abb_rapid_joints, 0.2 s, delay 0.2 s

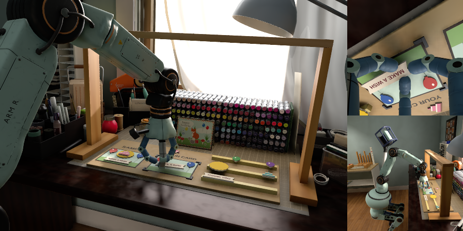R joints 19 12 97 5 59 -51, 471 -149 27, 0 -1 -100, 86 51 0, 20, tips 0 -20 133, 13 6 131, -17 9 133. Torso joints 23. Base. Camera -275 -432 408, 91 30 -28, 32 -95 4
MoveAbsJ [19.0,11.6,96.5,4.9,58.5,-51.5], vmax, fine, tool0;
g_MoveTo 19.6;
Set_thumb [0.0,-19.9,132.8];
Set_index [13.1,6.0,130.5];
Set_middle [-16.7,9.3,133.2];
Set_torso [23.2];
Set_base [0.0,0.0,0.0];

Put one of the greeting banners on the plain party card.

MoveAbsJ [18.9,11.7,96.9,5.1,58.1,-51.0], vmax, fine, tool0;
g_MoveTo 5.0;
Set_thumb [0.0,-14.9,128.9];
Set_index [12.1,5.8,129.6];
Set_middle [-13.6,4.2,130.2];
Set_base [0.1,0.0,0.0];
